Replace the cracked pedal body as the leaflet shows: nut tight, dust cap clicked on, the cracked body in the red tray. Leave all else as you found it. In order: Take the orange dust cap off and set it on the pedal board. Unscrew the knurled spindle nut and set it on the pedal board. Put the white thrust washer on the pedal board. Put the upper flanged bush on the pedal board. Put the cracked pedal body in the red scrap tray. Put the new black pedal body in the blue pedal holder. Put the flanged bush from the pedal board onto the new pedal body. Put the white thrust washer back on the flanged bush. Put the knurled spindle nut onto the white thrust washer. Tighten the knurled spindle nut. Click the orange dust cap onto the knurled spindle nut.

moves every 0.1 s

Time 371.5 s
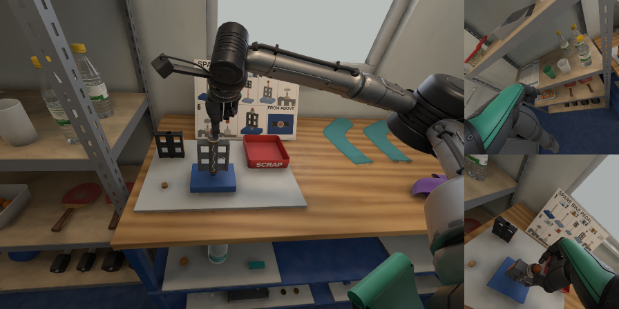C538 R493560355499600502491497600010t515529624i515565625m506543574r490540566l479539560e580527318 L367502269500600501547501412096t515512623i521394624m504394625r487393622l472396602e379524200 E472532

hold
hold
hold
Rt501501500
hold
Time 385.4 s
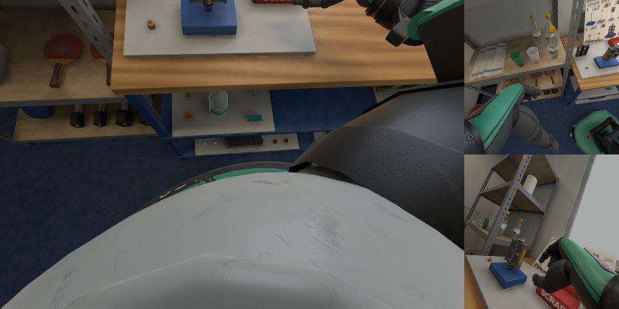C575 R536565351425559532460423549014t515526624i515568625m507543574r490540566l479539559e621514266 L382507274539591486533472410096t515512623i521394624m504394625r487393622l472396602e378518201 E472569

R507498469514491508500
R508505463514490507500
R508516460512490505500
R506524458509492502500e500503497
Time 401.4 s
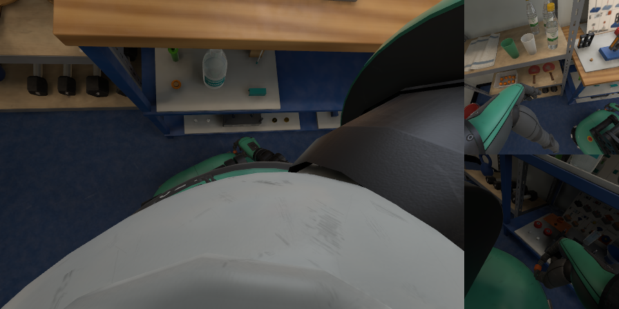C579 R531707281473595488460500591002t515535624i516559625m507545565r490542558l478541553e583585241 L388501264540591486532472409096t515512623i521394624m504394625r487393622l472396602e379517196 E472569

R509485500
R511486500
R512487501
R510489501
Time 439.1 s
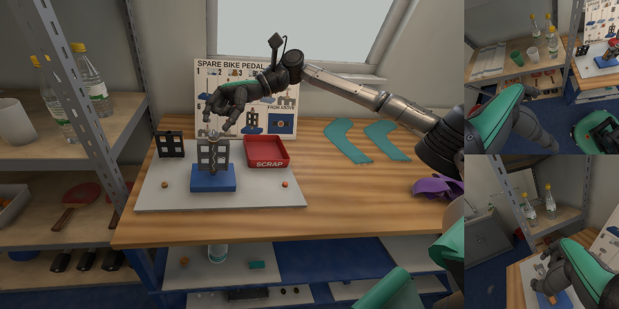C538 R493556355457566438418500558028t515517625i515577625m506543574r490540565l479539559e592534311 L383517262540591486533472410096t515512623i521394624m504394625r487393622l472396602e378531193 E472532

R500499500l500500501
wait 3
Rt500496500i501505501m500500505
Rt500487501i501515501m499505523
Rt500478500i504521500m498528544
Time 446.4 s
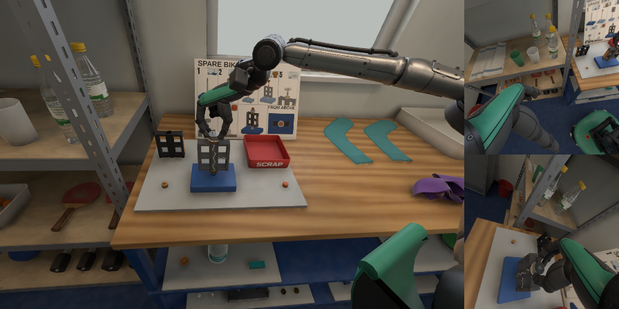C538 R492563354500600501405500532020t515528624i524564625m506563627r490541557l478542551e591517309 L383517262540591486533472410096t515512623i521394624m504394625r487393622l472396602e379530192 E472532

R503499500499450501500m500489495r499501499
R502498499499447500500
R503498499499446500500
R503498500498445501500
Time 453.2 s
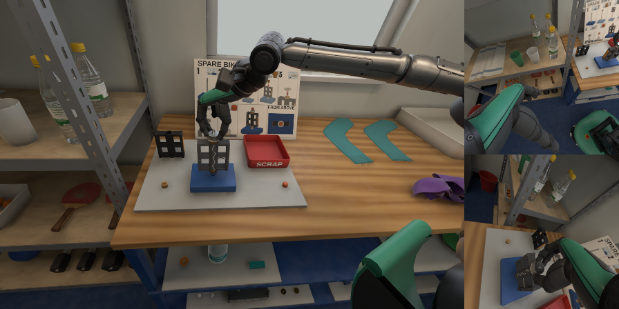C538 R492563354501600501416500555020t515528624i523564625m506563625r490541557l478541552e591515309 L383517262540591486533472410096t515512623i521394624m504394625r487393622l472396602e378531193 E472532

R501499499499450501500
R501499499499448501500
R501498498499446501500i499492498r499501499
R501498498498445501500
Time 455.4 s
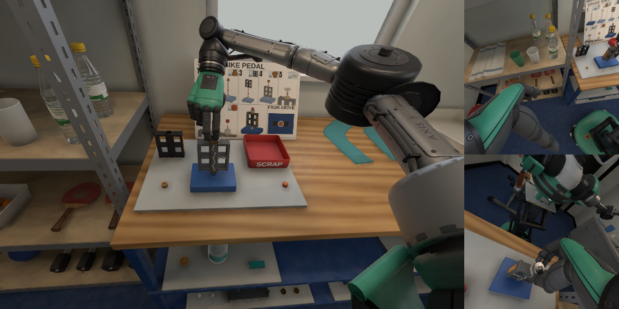C538 R492563353500600500490500400020t515527624i524563625m506562625r490543556l478542551e551520323 L383517262540591486533472410096t515512623i521394624m504394625r487393622l472396602e378531193 E472532

R501499500500502500500t501507499i499497499m500497499
R501499500500505500500t500501500i500499500m500499500
R501499500500514500500t500499500i500501500m500501500
R501499500500526500500t500499500i500502500m500501500
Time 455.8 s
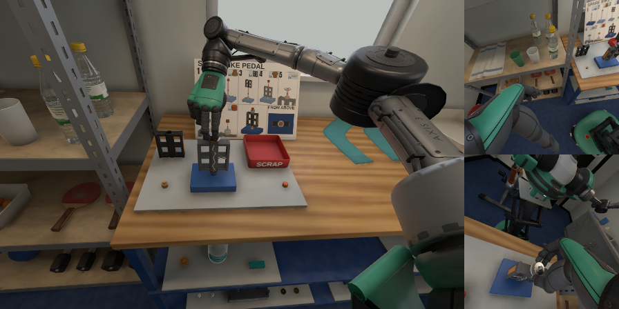C538 R492563353500600500477500403023t514525625i524564625m506563626r490543556l478542551e553520324 L383517262540591486533472410096t515512623i521394624m504394625r487393622l472396602e379531193 E472532

R502499500500540500500t501498500i500502500m500502500e541499494
R502499500500551500500t501497500i500503500m500502500
R501499500500556500500t500497500i500503500m500504499e556497485
R501499500500557500500t500499500i500503500
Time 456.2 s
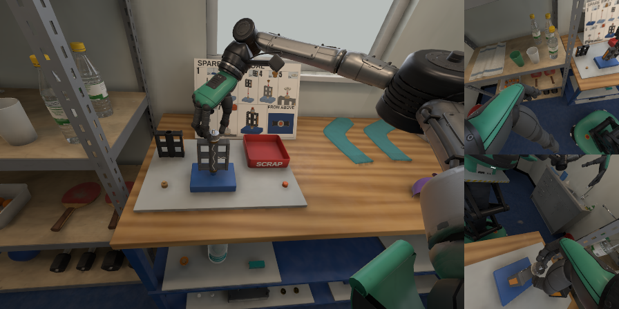C538 R492563353501600501425501434029t515523625i524567625m506567626r490543556l478542551e571519320 L383517262540591486533472410096t515512623i521394624m504394625r487393622l472396602e378531193 E472532

R501499500500557501500
R500500500500557501500r500500501e541497478
R499500500500554501500
R499500499500551501500m500501500r500499502l500499501
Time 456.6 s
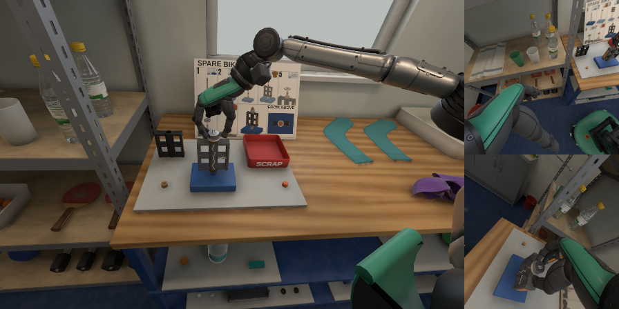C538 R492563354501600500401501516031t515523625i524569625m506568625r490542557l478542551e588518312 L383517262540591486533472410096t515512623i521394624m504394625r487393622l472396602e378531193 E472532

R499500499500550500500i500501500r500500503l501498503
R499500499500550500500t500501500r500499504l501497504e504487493
R500500500501550499500l501499505e494487500
R500499500501552499500m501501500r500498504
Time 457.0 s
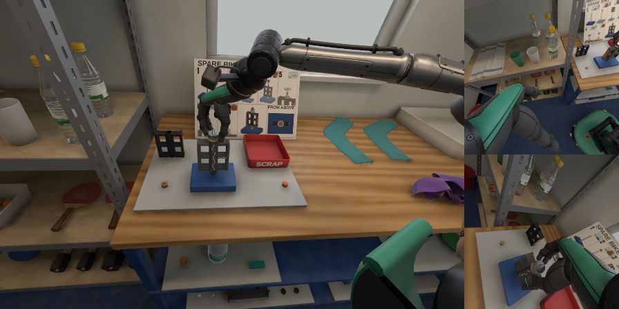C538 R492563354500600499436501577031t515523625i524569625m506569625r490541561l479539556e590514309 L383517262540591486533472410096t515512623i521394624m504394625r487393622l472396602e378531193 E472532

R499500501501554499500r500498504l500500502
R499500501501556499500l500500502
R500500501500557498500r500500502
R500499501500557498500l500500502e448477512
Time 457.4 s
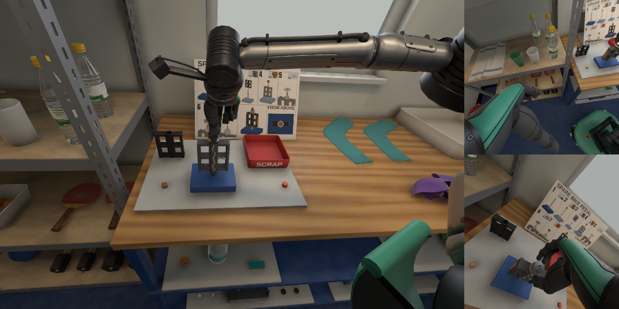C538 R492563354499600499509501600031t515523625i524569625m507570625r490540565l478539558e578507314 L383517263539591486533472410096t515512623i521394624m504394625r487393622l472396602e378531193 E472532

R500500500500557498500r500501501
R500499499500557498500l501500501e444483506
R500500499500557498500
R500499499500557498500e451498504
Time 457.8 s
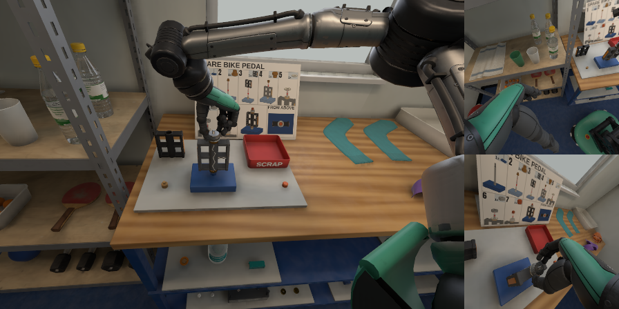C538 R492563354499600501578501562031t515524625i524569625m507570625r490540566l479539560e557501317 L383517262539591486533472410096t515512623i521394624m504394625r487393622l472396602e378531193 E472532

R500501499499557498500e454500501
R500500499499557499500e458498498
R499499499499549499500
R499498499499529499500
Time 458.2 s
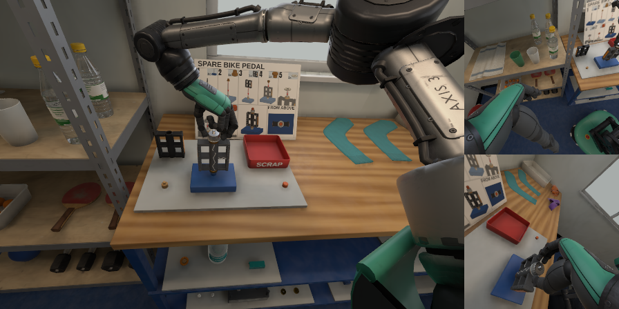C538 R492563353500600500600500494031t515524625i524569625m507570625r490540566l479539560e541501317 L383517263540591486533472410096t515512623i521394624m504394625r487393622l472396602e378531193 E472532

hold
R501499499
R501500499500499500500
hold
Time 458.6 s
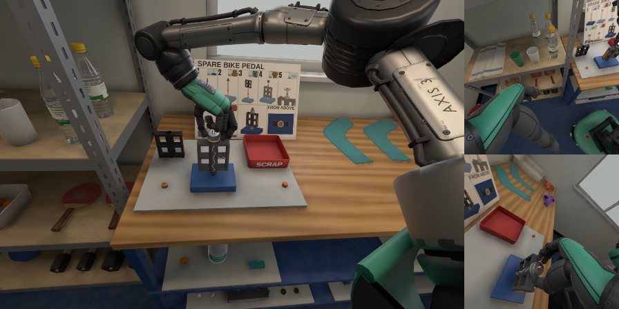C538 R492563353500600500600500491031t515524625i524569625m507570625r490540566l479539560e539502317 L383517263539591486533472410096t515512623i521394624m504394625r487393622l472396602e378531193 E472532

R500500500500499500500
hold
hold
R501499500500499500500t500506500i500496500m500496500
R501499500501498500500i500495500m500495500
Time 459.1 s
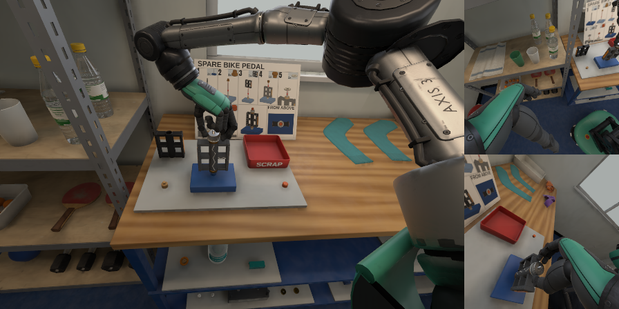C538 R492563353500600500600500492029t515525625i524569625m507569625r490540566l479539560e540502317 L383517263540591486533472410096t515512623i521394624m504394625r487393622l472396602e378531193 E472532

R500499500501496500500t500501500i500495500m500495500
R501499500500495500500i500495500m500495500
R501499500500492501500i500495500m500495500e503495498
R501500500500487501500i500495500m500495500
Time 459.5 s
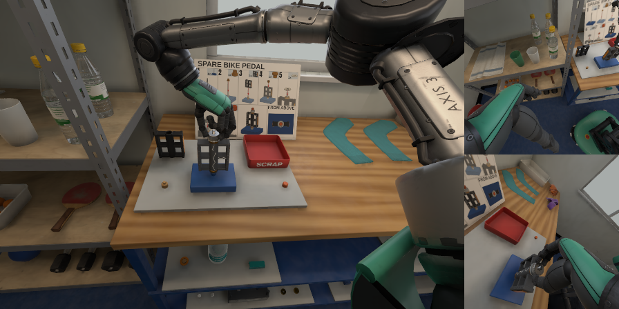C538 R492563353500600500600500499023t515524625i524563626m507563625r490540566l479539560e541501317 L383517262540591486533472410096t515512623i521394624m504394625r487393622l472396602e378531193 E472532

R500500500500475500500t500504499i499499500m500499500
R499500500500464500500t500509498i499497499m500499499r500500499l500500499
R500500500500455500500t501513497i499495498m499498498r500500497l500500497e527489495
R500499500500449501500t500513497i499493498m499496498
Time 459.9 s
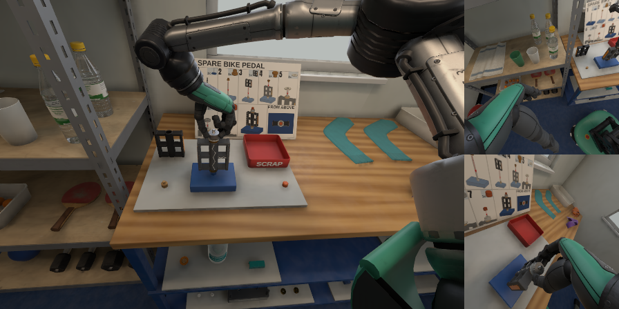C538 R492562353500600500589500545021t516527624i524563626m506562625r490540564l479539558e548498315 L383516262540591486533472410096t515512623i521394624m504394625r487393622l472396602e378531193 E472532

R501499500500446501500m500495498r500500497l501500497
R501499500500446501500i499492497r500500497e547501494
R501500500501446501500l501501498
R500500499501446501500r500500497l500500498e551513492
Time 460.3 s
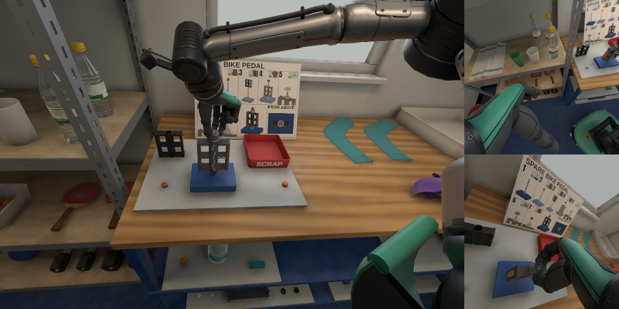C538 R492562354500600500542500591020t516527624i524563626m506562625r490540561l479540556e567498313 L383517262540591486533472410096t515512623i521394624m504394625r487393622l472396602e378531193 E472532

R500499499500446501500e551525493
R500499499500446501500i498492498r500501497l500500498
R501499499500446501500
R501499498500446501500
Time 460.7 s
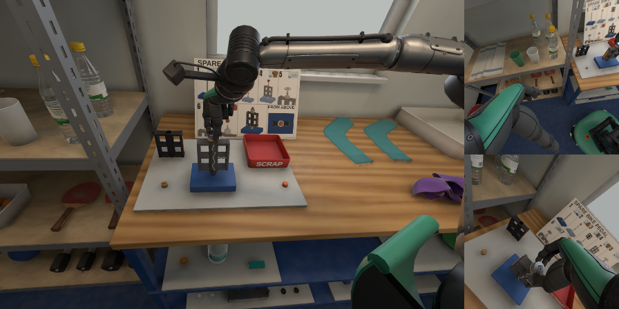C538 R492562354500600500467500594020t516528624i524563626m507562625r490541558l479540553e586509310 L383517262540591486533472410096t515512623i521394624m504394625r487393622l472396602e378531193 E472532

R501499499500448501500t499510498m500494498r500501499l500501499
R501499499500450501500
R501499499499451501500
R502499499499451501500i499490497m499493497r499501499l500501499
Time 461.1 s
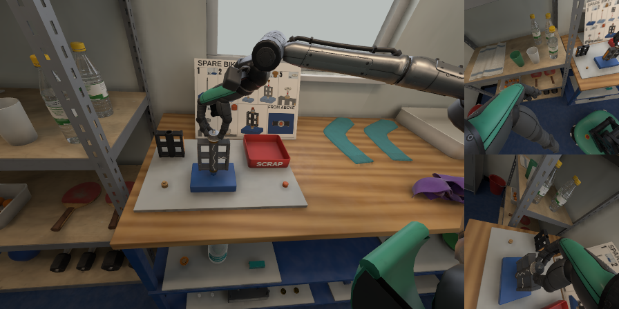C538 R492563354501600501408501540020t515529624i524564626m507563626r490542557l478541552e591517309 L383517262540591486533472410096t515512623i521394624m504394625r487393622l472396602e378531193 E472532

R502499499499449501500
R502499499498447501500
R501498499498446501500
R501498499499446501500
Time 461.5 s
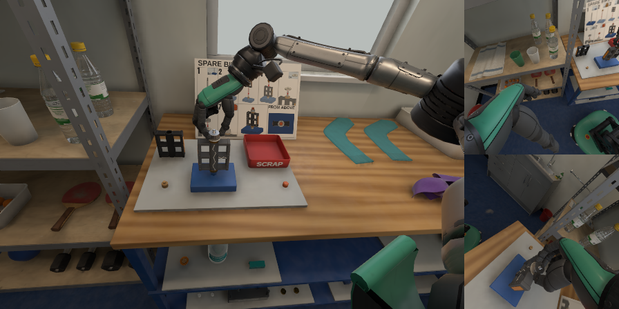C538 R492563354500600501403501477019t514529624i525563626m506563625r490542556l478542551e582520316 L383517262540591486533472410096t515512623i521394624m504394625r487393622l472396602e379531193 E472532

R502499499499446500500e453501519
R501499499499445500500
R501499499499445500500e446498512
R501499499500446500500e447496508
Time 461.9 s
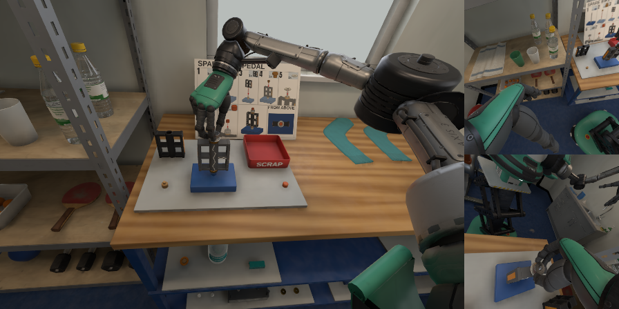C538 R492563353499600500455500411019t513528625i525562626m506563625r490542556l478542551e562521323 L383517262540591486533472410096t515512623i521394624m504394625r487393622l472396602e379531193 E472532

R501498499500460500500
R500498499500480499500t503510497r500501500
R501499499
hold
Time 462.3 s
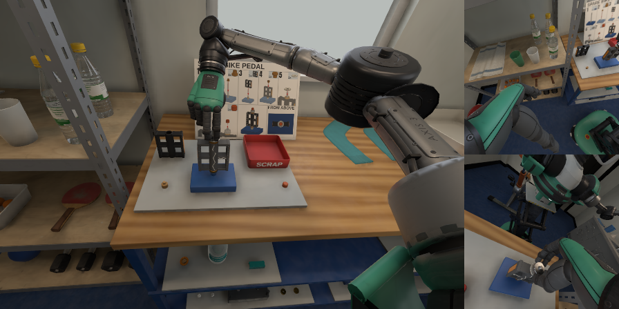C538 R492563353500600500491500400020t514527624i525562625m506562625r490543556l478542551e551520324 L383517263540591486533472410096t515512623i521394624m504394625r487393622l472396602e378531193 E472532

Ri498493498
R501498500500501500500t501505499i499497499m500497499
R501498500500503500500t500500501i501500500m500501500
R501499500500511500500t500499500i500501500e509496499
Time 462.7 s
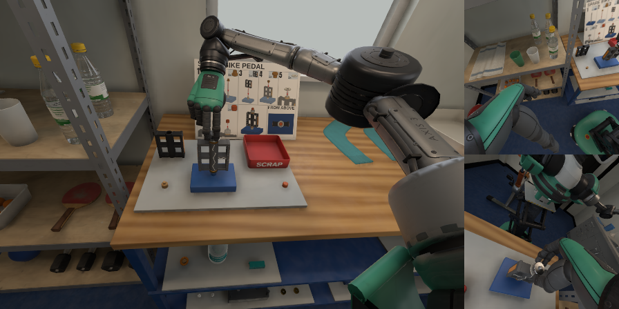C538 R492563353500600500488500401022t514526625i525563626m506563625r490543556l478542551e552520324 L383517263540591486533472410096t515512623i521394624m504394625r487393622l472396602e378531193 E472532

R501499500500522500500t500499500i500501500m500502500
R502499500500535500500t500498500i500502500m500502500
R502499500500547500500t500497500i500503500m500503500
R501500500500554500500t501497500i500506500m500505500r500500503l500500502e554499487
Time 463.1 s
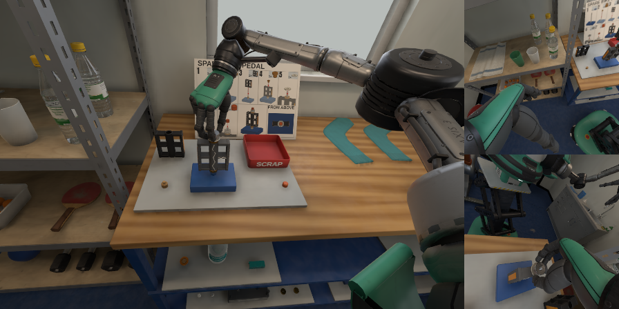C538 R492563353501600501438501421028t514523625i525566626m506567626r490543556l478542551e564520322 L383517262540591486533472410096t515512623i521394624m504394625r487393622l472396602e378531193 E472532

R501499500500557501500t501499500i499505500m500505500r500498506l501498505
R500499499500557501500m501502500r500499503l500499503e550497479
R500500499500557501500t500501500r500498504l501498504
R499500499500556501500r500499505l501499504
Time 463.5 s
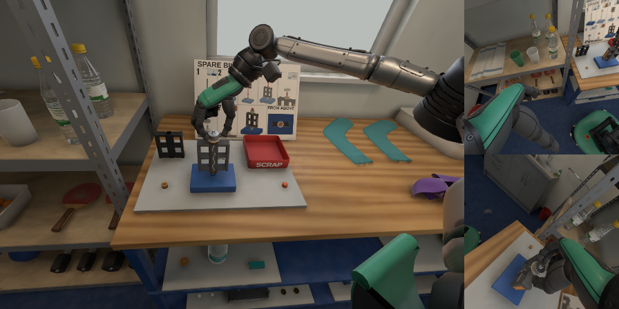C538 R492563354501600500402501480032t515523625i524570626m506570626r490541561l478540555e584519315 L383517263540591486533472410096t515512623i521394624m504394625r487393622l472396602e378531193 E472532

R499500500500553501500e526494482
R499499500500550501500
R499499500500549500500l500500501
R500500499500550500500
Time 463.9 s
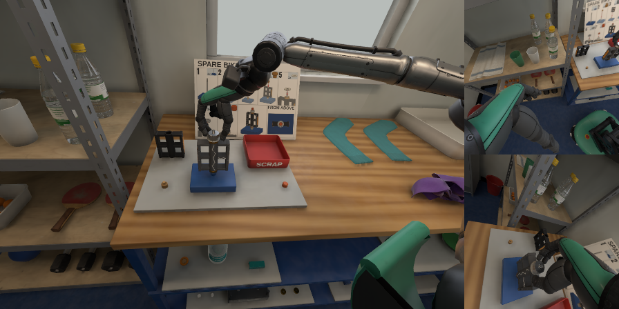C538 R492563354500600499419501558031t515523625i524570626m507570625r490541566l479539559e591516309 L383517263540591486533472410096t515512623i521394624m504394625r487393622l472396602e378531193 E472532

R500500500501551499500
R500500500501553499500
R499500501501555499500
R499500501500557499500
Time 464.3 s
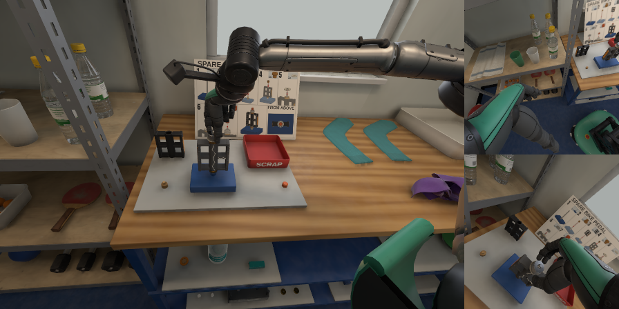C538 R492563354499600499471500596031t515523625i524570626m507570625r490541566l479539559e584510311 L383517263539591486533472410096t515512623i521394624m504394625r487393622l472396602e378531193 E472532

R499500500500557498500
R499500500500557498500e445481512
R499500499500557498500e443480507
R500499499500558498500
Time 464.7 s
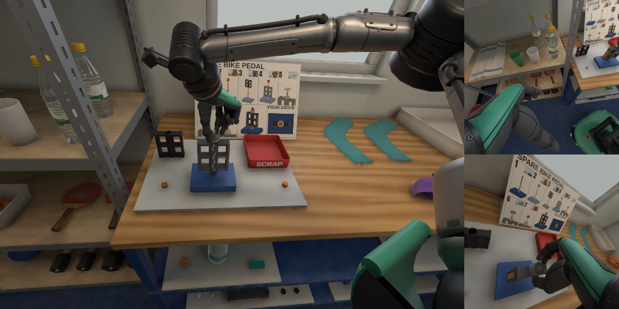C538 R492563354499600500558501582031t515523625i524570626m507570625r490541566l479539559e564502316 L383517262539591486533472410096t515512623i521394624m504394625r487393622l472396602e378531193 E472532

R500499499500557498500e450497505
R500500499499557498500e454501503
R500500498499557499500e456497498
R499499498499554499500e463499497
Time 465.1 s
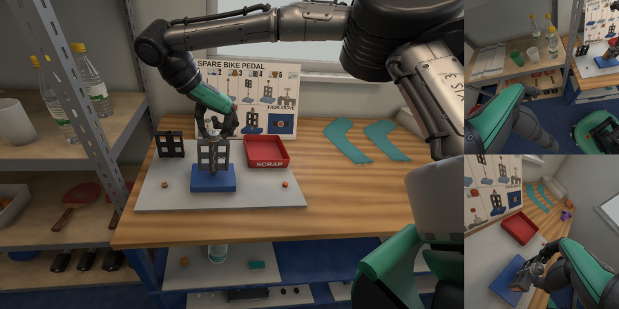C538 R492562353499600500599501514031t515523625i524570626m507570625r490541566l479539559e545500317 L383517262539591486533472410096t515512623i521394624m504394625r487393622l472396602e378531193 E472532

R499499499500536499500
R500499499500515499500
R501500499
hold
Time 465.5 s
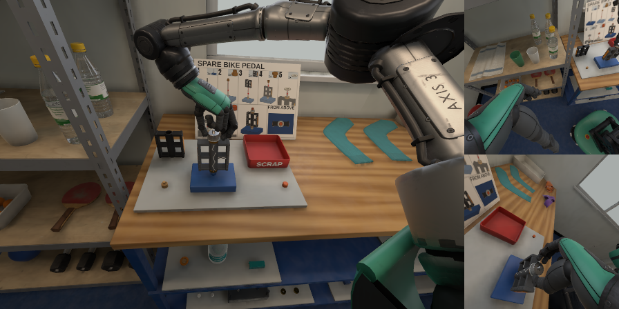C538 R492562353500600501600500491031t515523625i524570626m507570625r490541566l479539559e539501316 L383517262539591486533472410096t515512623i521394624m504394625r487393622l472396602e378531193 E472532

Rt500504500i500497500m500497500
R500500500500499500500t500507500i500494500m500495500
R500500500499498501500i500494500m500494500
R501500500499496501500t500501500i500494500m500494500
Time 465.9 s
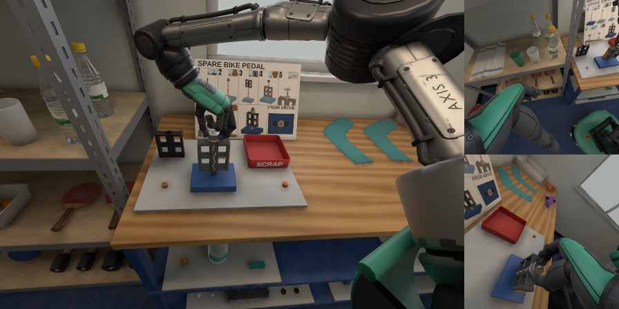C538 R492562353499600500600501493023t515527625i524565626m507564626r490541566l479539559e540501316 L383517262540591486533472410096t515512623i521394624m504394625r487393622l472396602e379531193 E472532

R501500500500495500500t500500499i500498500m500494500
R501500500500492500500m500494500
R500500500500488500500t500506499i500497499m500499499
R500500501500477500500t500511498i499494498m500498498r500500499l500500499
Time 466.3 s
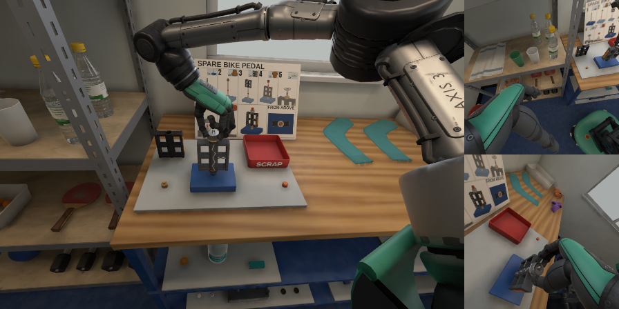C538 R492563353500600500600500508021t515526625i524563626m507561626r490541566l479539559e541500316 L383517262540591486533472410096t515512623i521394624m504394625r487393622l472396602e378531193 E472532

R500500501501465500500t500513497r500500497l501500497
R501500501501455501500m499496498e528490496
R501500501500449501500t501512497i499494498m499495498r500500497l501501497
R501500501500447500500t501513497i499493498r500500497e541494494
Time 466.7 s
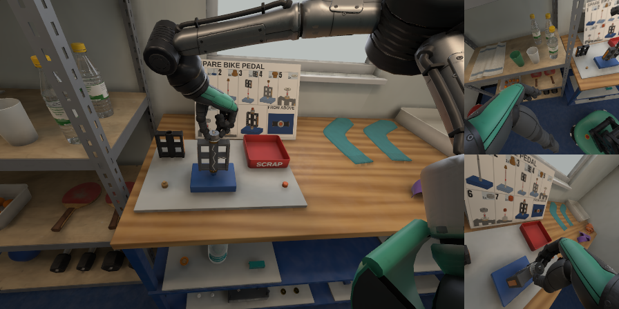C538 R492563354500600500574501567020t515527625i524563625m506561625r490541562l479540556e552497315 L383517262540591486533472410096t515512623i521394624m504394625r487393622l472396602e378531193 E472532

R501500500500446500500t501514497m500495498l500500498
R501500500500446501500i499493498r500500497l500500498e550506493
R501500500500446501500l500500498
R500500499500446501500r500501497l500501498e553527494
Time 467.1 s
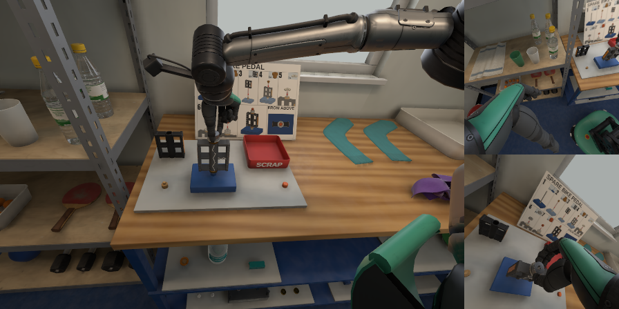C538 R492563354500600500506500600019t515528625i524563626m506562625r490540559l479540553e571499313 L383517263540591486533472410096t515512623i521394624m504394625r487393622l472396602e378531193 E472532

R500500499500446501500
R501500499500446502500
R501499499500446502500t500512497i498491498m500494498r500501498l500501499
R501499499500448501500
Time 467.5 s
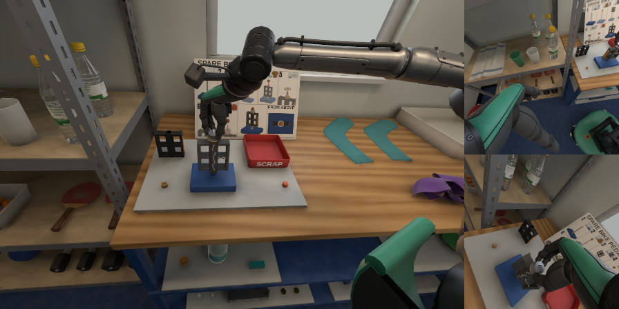C538 R492562354500600500435500576020t515529625i524564626m506563625r490542557l478541552e589512309 L383517262540591486533472410096t515512623i521394624m504394625r487393622l472396602e378531193 E472532

R501499499500450501500e511514497
R501500499499450501500e503516503
R501499499499449501500
R502499499498448501500
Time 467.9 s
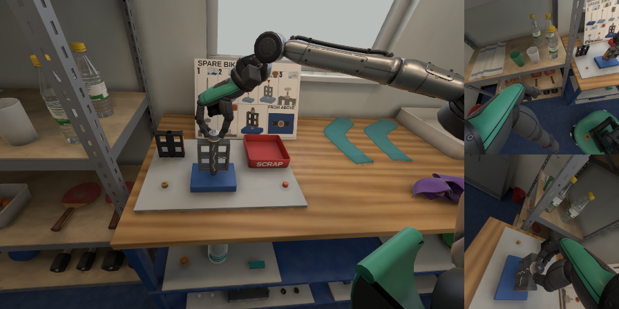C538 R492562354501600501401501515020t515529625i524564626m506563626r490542556l478542551e590518310 L383517262540591486533472410096t515512623i521394624m504394625r487393622l472396602e378531193 E472532

R501499499499447501500
R501499499499446501500t500510497i499489496m500492496r500501500
R501499498499445501500e459501520
R502499499499445500500
